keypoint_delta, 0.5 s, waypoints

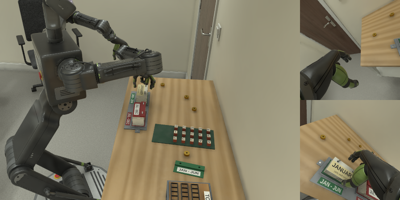R -11 785 1333, 0 100 -2, 100 0 -3, 72, tips 15 3 124, 24 90 125, 7 90 125, -10 42 60, -21 39 54. L -150 735 1591, 0 100 -1, -89 0 -45, 73, tips 15 -3 124, 24 -90 125, 6 -90 125, -10 -40 66, -21 -39 59. Base. Camera 880, 2 55 84, 100 -3 0

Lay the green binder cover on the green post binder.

R550470383500500472502500531t500500500i500501500m500500500r500497506l500500504 L500500499500500501500500501t500500500i500499500m500499500r500500500l500500500 B500499500
